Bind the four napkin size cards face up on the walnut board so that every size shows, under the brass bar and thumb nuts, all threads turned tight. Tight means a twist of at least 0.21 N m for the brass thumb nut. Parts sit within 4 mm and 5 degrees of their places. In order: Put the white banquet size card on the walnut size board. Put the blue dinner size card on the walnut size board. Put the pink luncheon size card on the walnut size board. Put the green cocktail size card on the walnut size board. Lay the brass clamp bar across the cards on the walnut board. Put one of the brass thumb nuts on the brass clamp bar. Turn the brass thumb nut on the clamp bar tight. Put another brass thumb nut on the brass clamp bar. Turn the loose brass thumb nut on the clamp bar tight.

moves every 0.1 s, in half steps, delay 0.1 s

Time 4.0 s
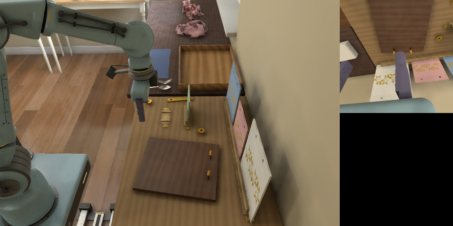C540 R476623408500600500505500600072e409543373

hold
R500494500
R500480500e500482500
R500464500e500464500
R500454500e500456500
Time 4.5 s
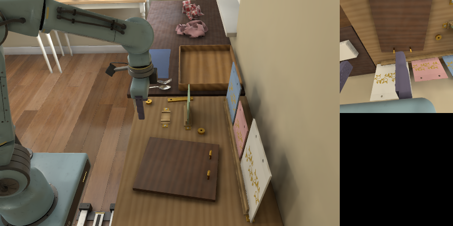C540 R476620408500600500505500600072e409542373

R500454500e499458499
R500460500e500460500
R500472500e504462501
R500488500e504478501
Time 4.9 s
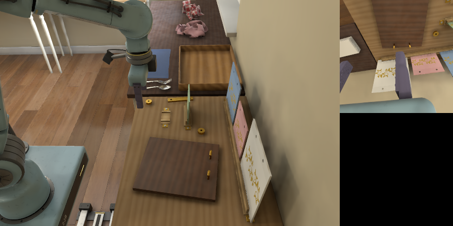C540 R476610408500600500505500600072e408533373

hold
hold
hold
hold
B500501500
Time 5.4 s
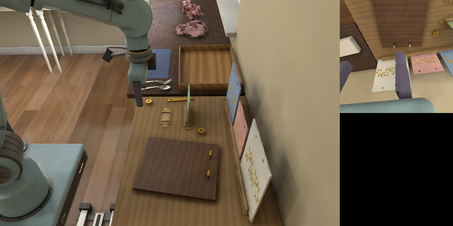C540 R476610408500600500505500600072e409530373

B500508500
B500520500
B500533499
B500545499
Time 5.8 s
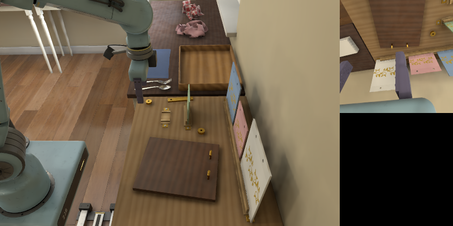C540 R477610416500600500505500600072e409530381

B500553499
B500558500
B500559500
B500557499
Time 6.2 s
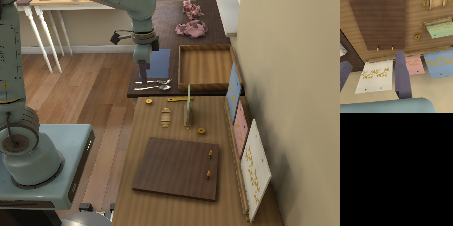C540 R478610441500600500505500600072e411530406

B499552499
B499545499
B500535500
B500523500
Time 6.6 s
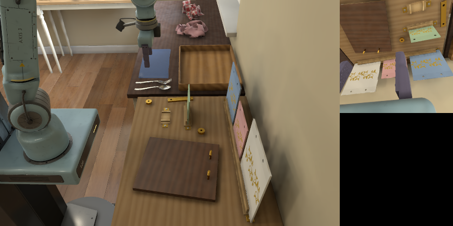C540 R479610459500600500505500600072e411530422

B500510500
hold
hold
hold
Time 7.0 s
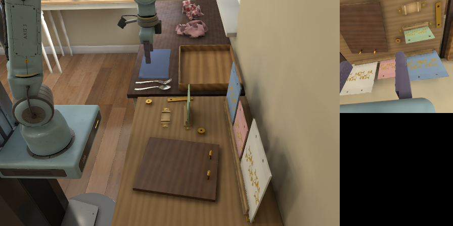C540 R479610463500600500505500600072e411530428

hold
hold
R505508494
R512518487500498500500
R525536474499496501500
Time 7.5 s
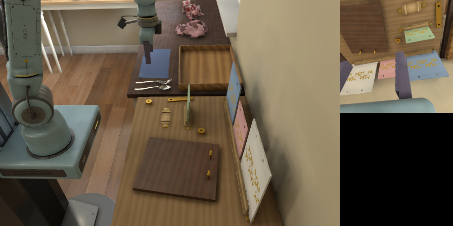C540 R479610463500600500505500600072e412530428

R534550464499494501500
R542564455500492500500
R547570450500492500500
R548572449500492500500
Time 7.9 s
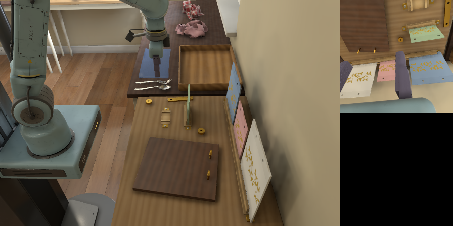C540 R487621455499600500501500600072e420533429

R548572449500492500500
R547572448500492500500
R548572446499492499500
R547572448499492499500
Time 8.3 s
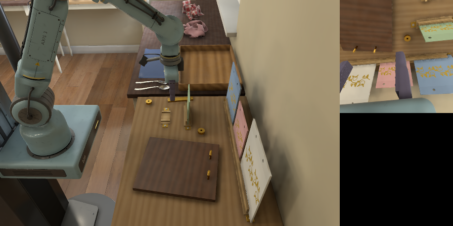C540 R497637444498600500494500600072e434539427

R545572449500492500500
R547574448500492500500
R547574448499492499500
R544574448499492499500
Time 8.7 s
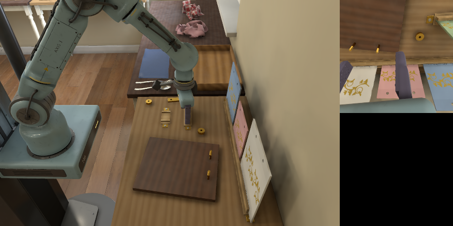C540 R508653433498600500488500599072e449548423

R544574448500492500500
R544574448500492500500
R542572449500492497500
R538566454500492497500
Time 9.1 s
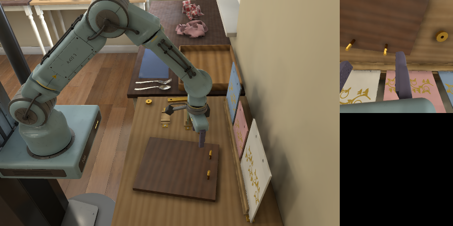C540 R518670421498600500482500598072e462560417

R533558459500492497500
R523542472
R514524483500498500500
R507510493
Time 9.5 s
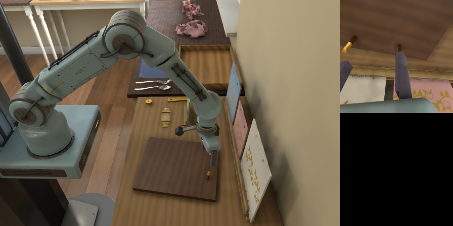C540 R525682413500600500477500597072e471571411

hold
R500500500
hold
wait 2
R501512501
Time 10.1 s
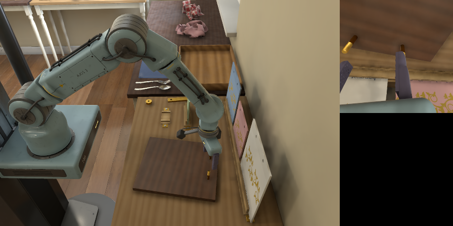C540 R526684412500600500476500597072e472572410

R501528501
R501542501
R501546501
R504542501501508499500
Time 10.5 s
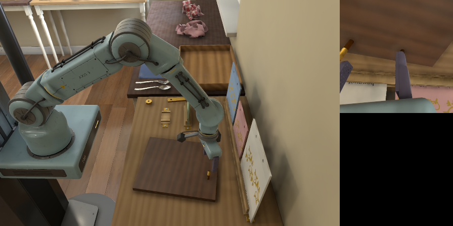C540 R526689412499600500476500597072e474576410

R507530501501518499500
R507514496500528500500
R508504488499534499500
R504500476499538499500
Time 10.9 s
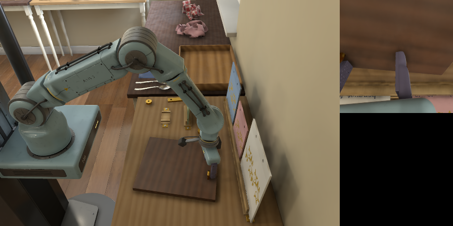C540 R527696412500600500489499599072e477581411

R499500463500540500500
R494500456500542500500
R493500458500542500500
R490498461500542500500
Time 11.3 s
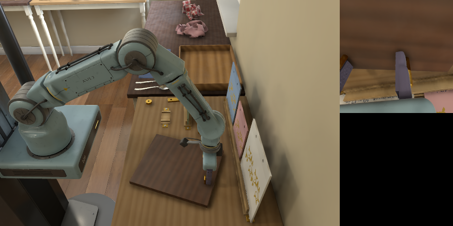C540 R528696405500600500514500599072e477582410

R487498461500542500500
R486498462500540500500
R485498464500540500500
R483498462500542500500
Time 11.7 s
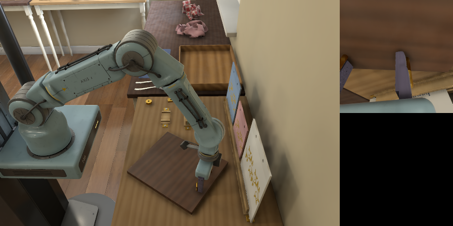C540 R525696395500600500543500590072e476581406

R479498464500542500500
R478498465500542500500
R476498467500544500500
R475498468500544500500
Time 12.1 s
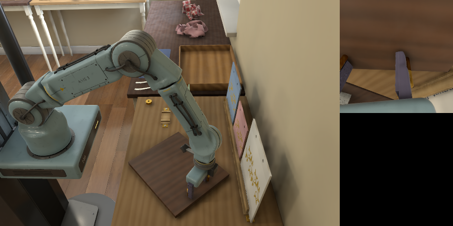C540 R521696388500600501563499578072e475580403

R472498471499546501500
R474498475499546501500
R472498480500544500500
R471498484499544501500
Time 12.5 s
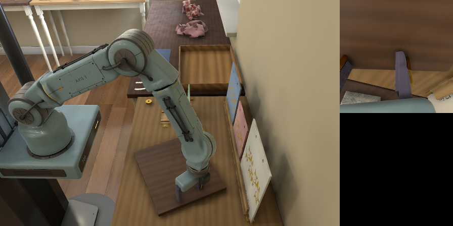C540 R515696382500600501584499554072e473577401

R469498490499546501500
R472498495500546500500
R470498499500546500500
R470500505499544501500
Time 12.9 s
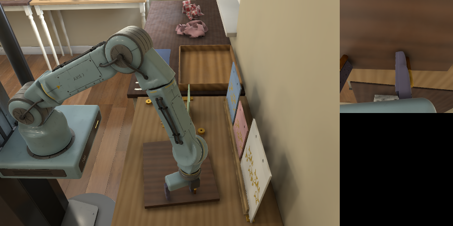C540 R508696379501600501596499526072e472575402

R472500509499542501500
R478500509501536501500
R483500509501526501500
R490500507500510503500
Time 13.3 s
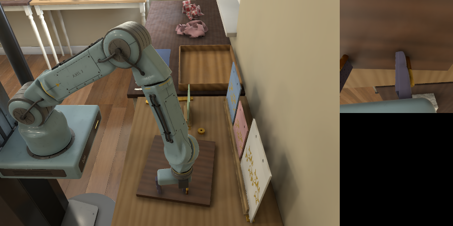C540 R503696381501600500600499504072e471573404

R497498509500496503500
R500494508500484500500
R500484508500478500500
R500462506500486500500
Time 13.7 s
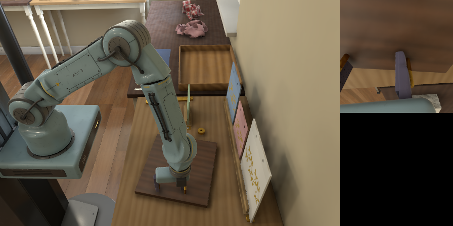C540 R502695382500600500600500507072e471572405

R500444503
R499450501
R500466500
hold
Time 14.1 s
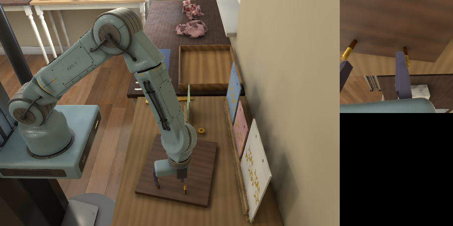C540 R502686383501600500599499513072e466565407

R500494500
R500500500
hold
hold
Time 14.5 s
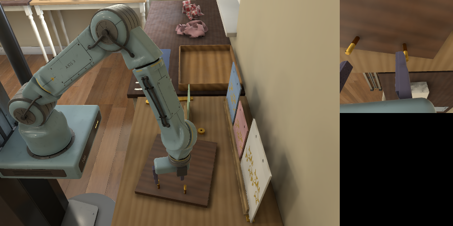C540 R502684383500600500599500513072e465564408

hold
hold
R501500499
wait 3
R508492500
R518482498
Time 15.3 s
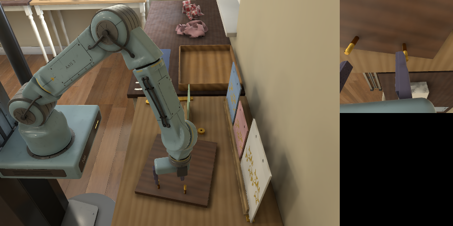C540 R502684383500600500599500513072e465564408

R537466496501502499500
R554450496501506499500
R565436495501506499500
R571428495501506499460
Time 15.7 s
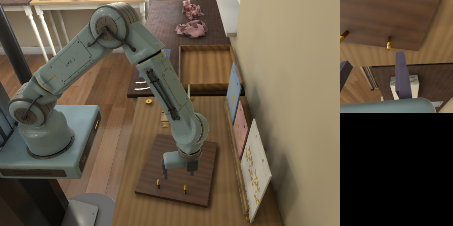C540 R511675382501600501599499511072e465563410

R572426494501506496460
R573428492501506496460
R575430493500506497463
R576430495500506497500
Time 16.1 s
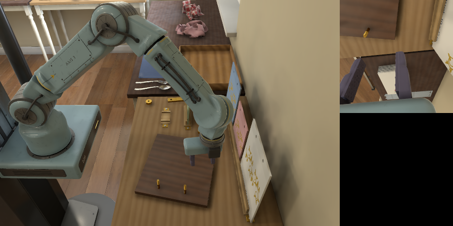C540 R527658381503600502600497506042e465563412

R572432496500506497500
R571428495498506496500
R572428496498506496500
R574434498500506494500
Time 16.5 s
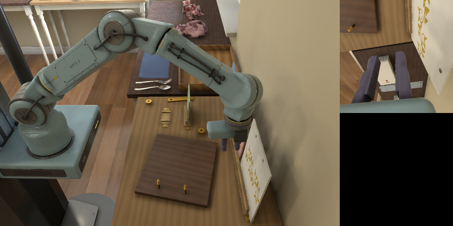C540 R543642380505600501600495501025e468568412

R572462496500506494500
R568486495498506496500
R557504498500506497500
R540510499500504497500
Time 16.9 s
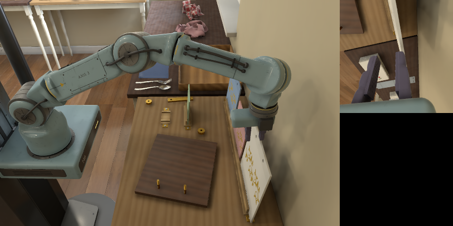C540 R558635379508600500600492496025e476580407

R521512498500502497500
hold
R503502500
hold
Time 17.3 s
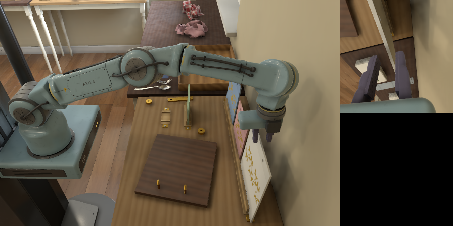C540 R562636379509600500599491495025e480589404

hold
R500514497
R499528499
R493538499502500504500
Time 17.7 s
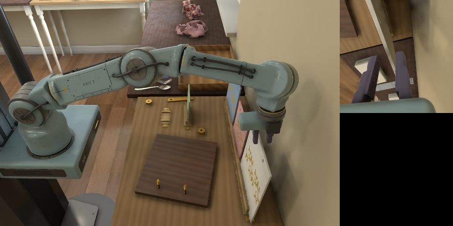C540 R562638379509600500599491495025e480589404

R486538500502500507475
R479528499500500511500
R476512502500500514500
R483504501
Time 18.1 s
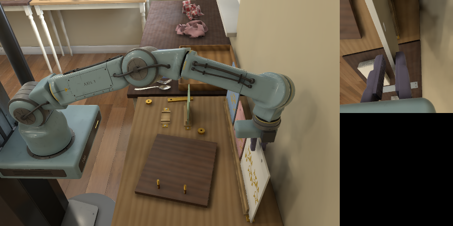C540 R559645379503600501600497495010e480590405

R494502500500500503500
hold
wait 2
R500500500
R500490500
